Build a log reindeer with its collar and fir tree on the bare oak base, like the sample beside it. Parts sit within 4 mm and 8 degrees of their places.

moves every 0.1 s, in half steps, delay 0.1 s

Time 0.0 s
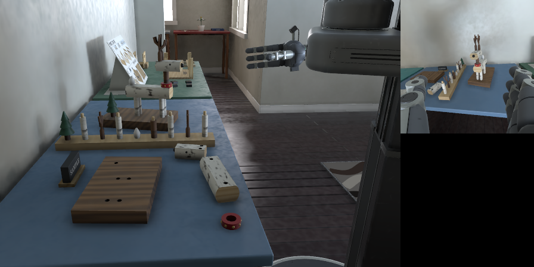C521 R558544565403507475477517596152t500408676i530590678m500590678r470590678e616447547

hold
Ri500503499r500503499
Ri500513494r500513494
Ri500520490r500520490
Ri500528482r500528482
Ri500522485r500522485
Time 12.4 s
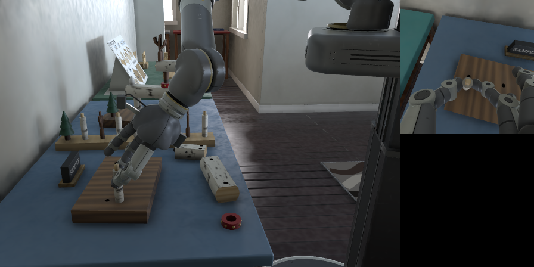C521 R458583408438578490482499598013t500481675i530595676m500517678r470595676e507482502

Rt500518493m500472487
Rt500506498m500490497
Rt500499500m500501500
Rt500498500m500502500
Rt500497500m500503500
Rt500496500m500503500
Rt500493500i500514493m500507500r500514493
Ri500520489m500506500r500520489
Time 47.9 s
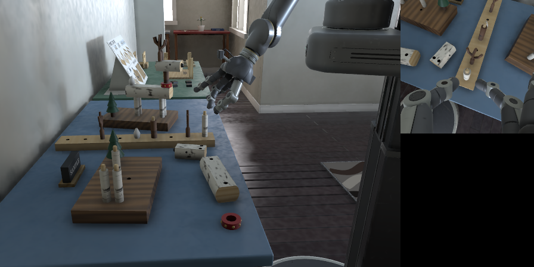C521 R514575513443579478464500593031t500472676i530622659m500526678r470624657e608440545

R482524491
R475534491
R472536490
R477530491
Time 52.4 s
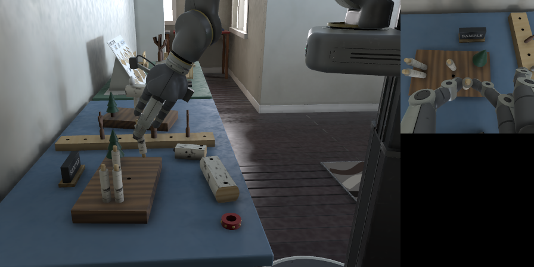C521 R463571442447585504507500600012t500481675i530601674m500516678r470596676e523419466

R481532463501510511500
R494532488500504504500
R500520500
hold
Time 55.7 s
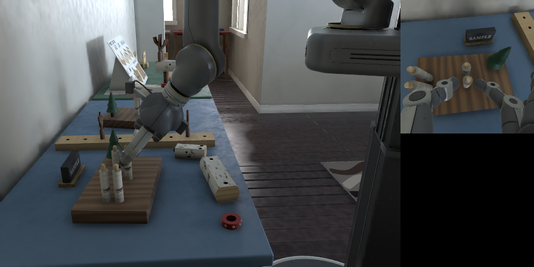C521 R460580433440579511516498599030t500472676i530622660m500526678r470623658e512433456

R551476494502518499500t500493500m500507500
R554492495502526499500t500484500m500515500
R554506495502534499500t500479500m500520500
R552512496502536499500
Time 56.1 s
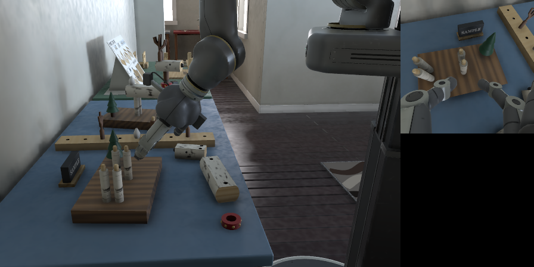C521 R471577432442579520531498595047t500464676i530624657m500535678r470625657e516428450

R550516496502536499500t500490500e497516454
R549516499504536498500e495520460
R549516499504536498500
R550516496502534499500
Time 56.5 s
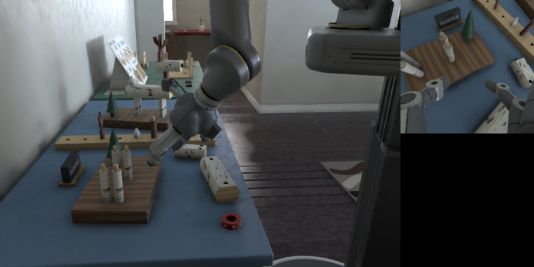C521 R483580432451579536556497583071t500451676i530624657m500546678r470625657e516431440

R550516496501534497500
R548516497501536497500
R546516498501536497500
R546516498501534497500
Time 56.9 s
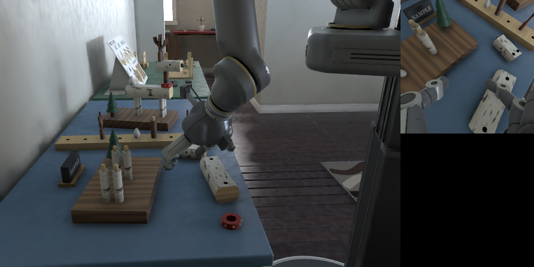C521 R494583431463579548576496565072t500451676i530624657m500546678r470625657e516435432

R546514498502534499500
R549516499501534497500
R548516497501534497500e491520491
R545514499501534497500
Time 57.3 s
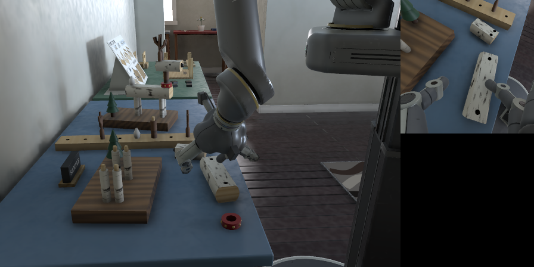C521 R505587431479580557590494542072t500451676i530624657m500546678r470625657e516439426

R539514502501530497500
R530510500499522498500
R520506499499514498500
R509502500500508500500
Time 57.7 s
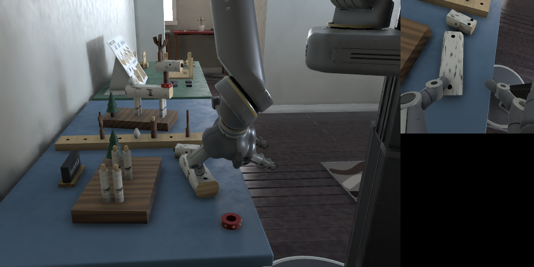C521 R513589431491580560597493523072t500451676i530624657m500546678r470625657e515442425

hold
hold
R503484489
R505470479
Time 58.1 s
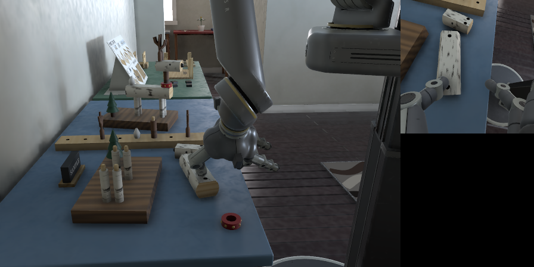C521 R514589431493579560598493521072t500451676i530624657m500546678r470625657e515443425

R496472484500498500500
R483484498500496500500
R459506521502492499500
R443522539502490499500e475520531
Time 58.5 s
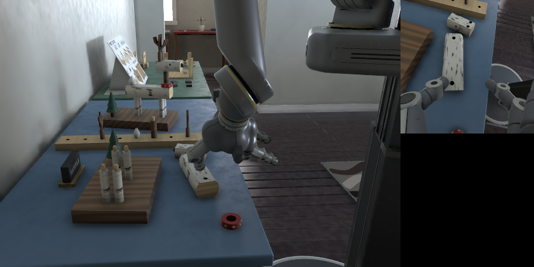C521 R512585429491580560597493523072t500451676i530624657m500546678r470625657e517438425

R451526539500492500500
R465522532498494501500
R482510516
hold
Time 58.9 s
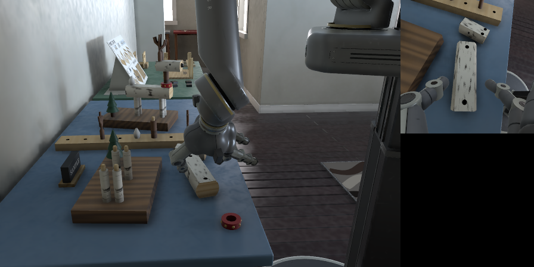C521 R502590436488579560596493529072t500451676i530624657m500546678r470625657e512442431

R500500500500500500500
hold
R500502500
R499512507
R496524518
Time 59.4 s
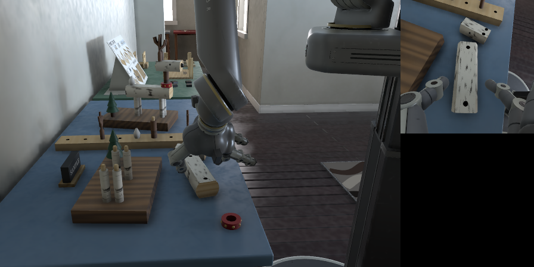C521 R501590436488580559596493529072t500451676i530624657m500546678r470625657e512443431

R493534526
R492536527
R495530521
R497522515
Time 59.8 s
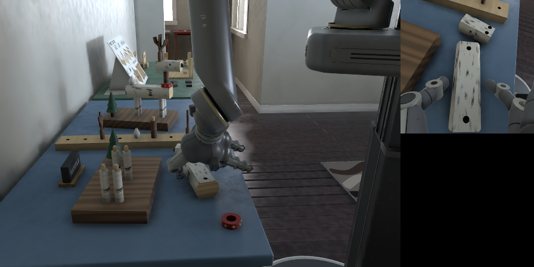C521 R500598442488579560596493528072t500451676i530624657m500546678r470625657e509448432

R497512508
R499502503
hold
Rt500504500m500496500
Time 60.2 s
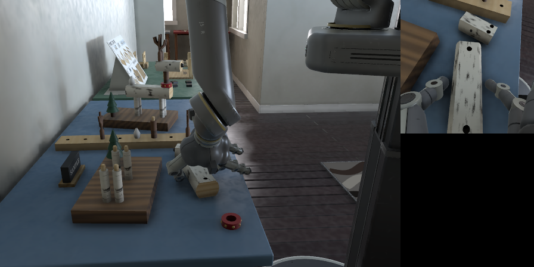C521 R500600443488580559596493529072t500451676i530624657m500546678r470625657e508451432

Rt500505500m500495500
Rt500505500m500495500
Rt500505500m500495500
Rt500505500m500495500
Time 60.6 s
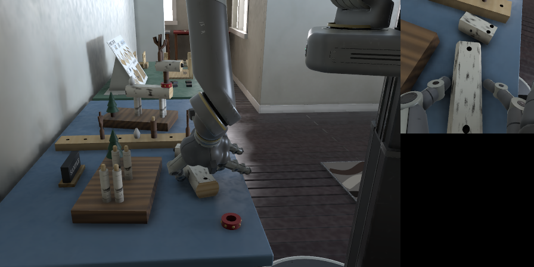C521 R500600443488580559596493529063t500455676i530624657m500542678r470625657e508450432

Rt500505500m500495500
Rt500505500m500495500
Rt500499500m500495500
Rt500505499m500492498
Rt500515497i500497503m500477494r500496503
Rt500526493i500493506m500464487r500493506
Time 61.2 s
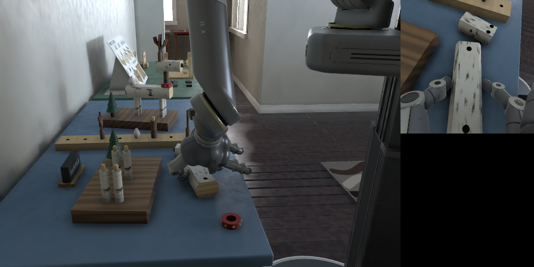C521 R500600443488580559596493529055t500458676i530624657m500537678r470624657e508450432

Rt500527492i500491508m500462486r500492507
R500496500t500528492i500492506m500460485r500492506
R497480499i500492506r500492506
R491462496i500493505r500492506
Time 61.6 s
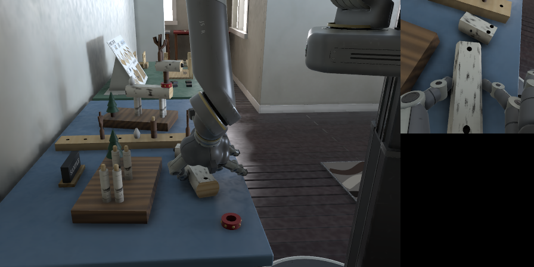C521 R500599443488580559596493529052t500461675i530613667m500536678r470615665e508450432

R473444487500506500500r500492505e511460521
R454434477500510500500e512462523
R437436470500512500500e509472518
R431442464502514499500i500502499r500495503
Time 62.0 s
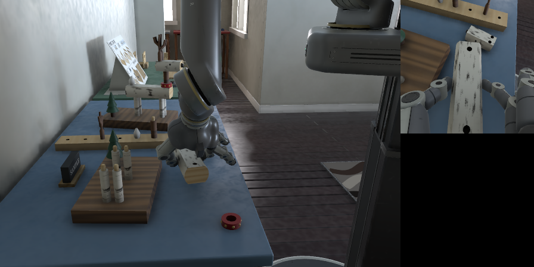C521 R492587439491580560597493524052t500461675i530606671m500536678r470606671e511442436

R426446462500514500500r500494503
R426448462500514500500
R424450463501514502500
R423450461501512502500r500496502
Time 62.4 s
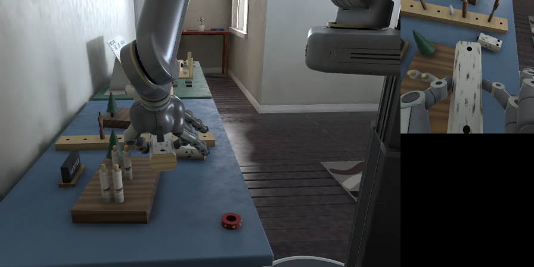C521 R476574431498580560599492513052t500461675i530608670m500536678r470600674e511440437

R423452461500512500500
R424458463500514500500
R433474467501512502500
R445490472501510502500e482550491
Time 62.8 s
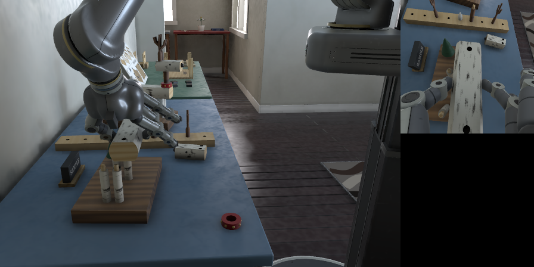C521 R459565422505580560600492503052t500461675i530608670m500536678r470597676e510445434

R468510483e478550505
R485524497501502502500e485536506
R497518499
hold
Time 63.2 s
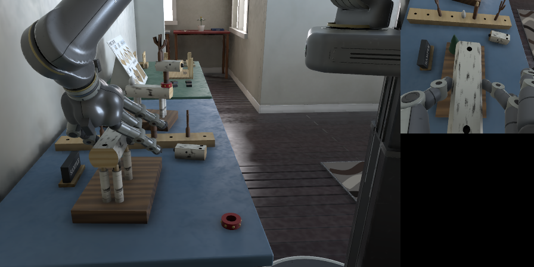C521 R453568420507579561600492498052t500461675i530608670m500536678r470597676e506455433

hold
hold
hold
hold
R500500500
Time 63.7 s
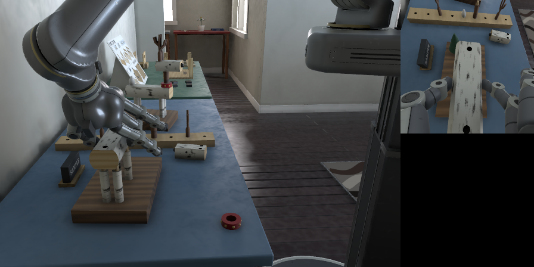C521 R453568419506579561600493499052t500461675i530608670m500536678r470597676e506455433

R499504503499500498500
R499508503
R500510500
R502510499
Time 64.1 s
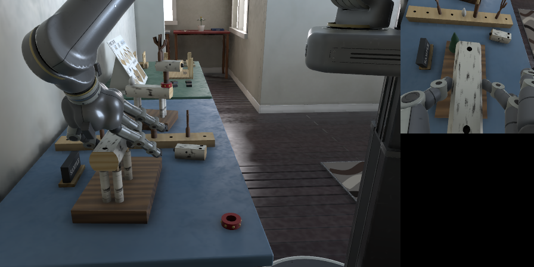C521 R453569419507579560600492499052t500461675i530608670m500536678r470597676e506456433

R502510499
R500510500
R500510500
R500508500
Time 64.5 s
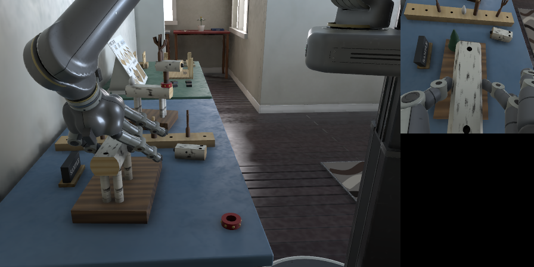C521 R453572419507579560600492499052t500461675i530608670m500536678r470597676e505458433

R500504500
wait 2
R501500502t500522494m500467489r500499500
Rt500508498m500487497
R500500500t500499500m500501500r500501500
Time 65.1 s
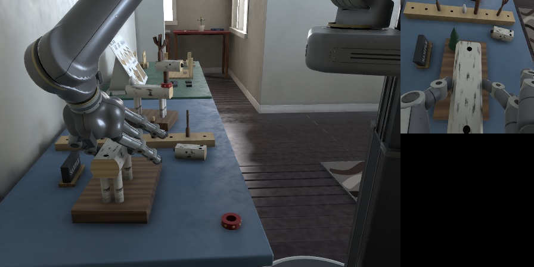C521 R453573419507579560600492499052t500461675i530608670m500536678r470596676e505459433

Rt500498500m500502500r500501500
Rt500497500m500503500
Rt500496500m500503500
Rt500491500i500507495m500509500r500512493
Rt500493500i500508494m500508500r500520488
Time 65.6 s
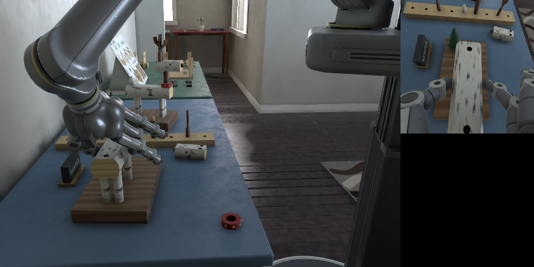C521 R453573419507579560600492499059t500458675i530608670m500540678r470597676e505459433

Ri500508494m500506500r500520487
Ri500507494m500502500r500514490
R502498499i500509493r500509492
R502486490i500508493r500507494e498500505
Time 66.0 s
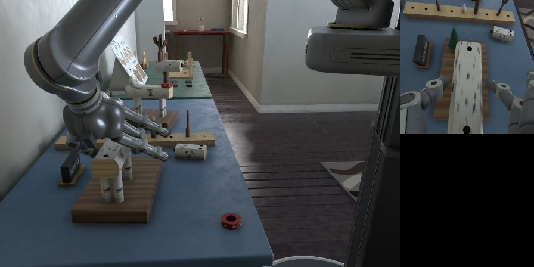C521 R453573419507579560600492499072t500451675i530617664m500547678r470617663e505459433

R501472479e498498510
R508462485498502501500e502482508
R521458498497502499500e507462514
R542460523496504500500r500501499
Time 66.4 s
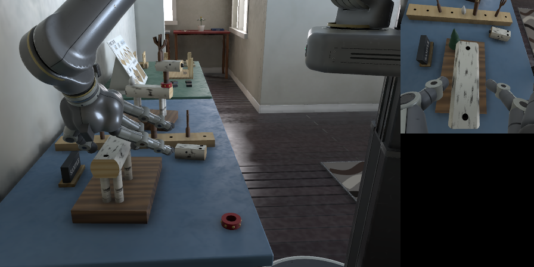C521 R453568416507580560600492498073t500451675i530624657m500547678r470624658e505457434

R559466548494506501500t500497500m500503500
R566472565494506501500t500488500m500512500
R567480571495506498500t500480500m500520500
R563494573495506498500e523446565
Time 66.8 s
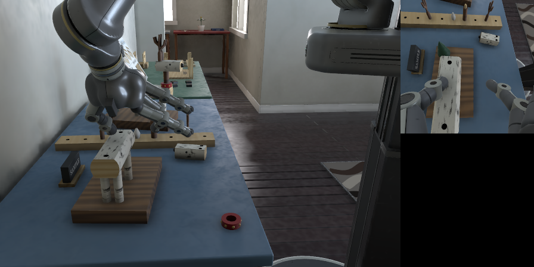C521 R465560425508582556600494496079t500448676i530624657m500550678r470624657e509441444

R557506574493506499500t500488500e518458565
R551518577493506499500e516470561
R548530579493508499500e513480559
R543542579494508501500e507492557
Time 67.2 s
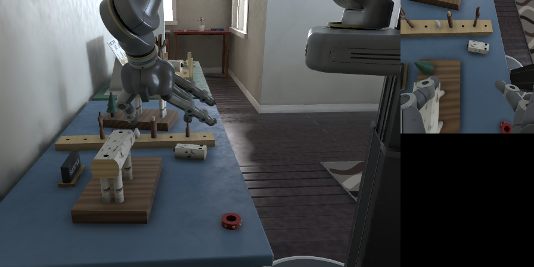C521 R478561441509585552600494492112t500431676i530624657m500567678r470625657e514431458

R535550581494506501500
R532558578491506500500
R528562576492506502500
R524562571494506501500
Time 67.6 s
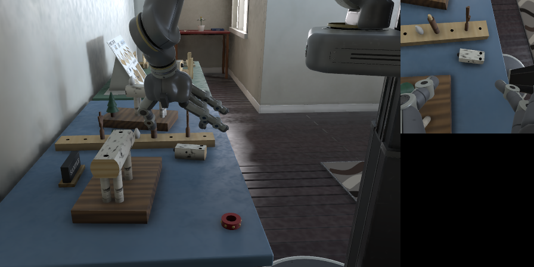C521 R487573459511588546599494487113t500431676i530624657m500567678r470625657e515431471

R521562566494506501500e490532550
R514552553495504503500e492528545
R511536537496502502500
R505518518498502501500
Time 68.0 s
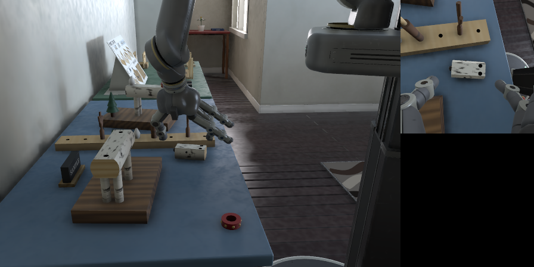C521 R491586473512590542598495483113t500431676i530624657m500567678r470625657e513437481

hold
hold
hold
R501514506
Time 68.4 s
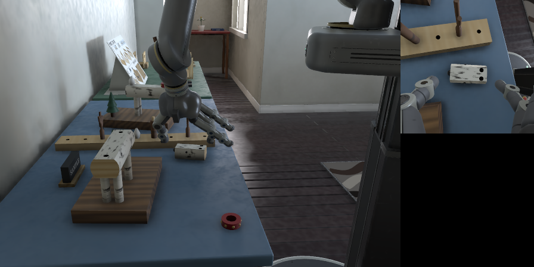C521 R492588475512590541598495483113t500431676i530624657m500567678r470625657e512438483

R502528512
R505538518
R504542521
R504536516
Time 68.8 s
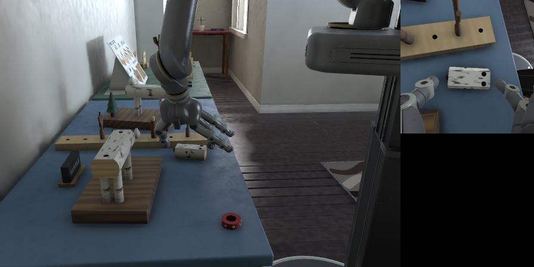C521 R492595479512590541598495482113t500431676i530624657m500567678r470625657e510442483

R503524510
R501512506
hold
hold
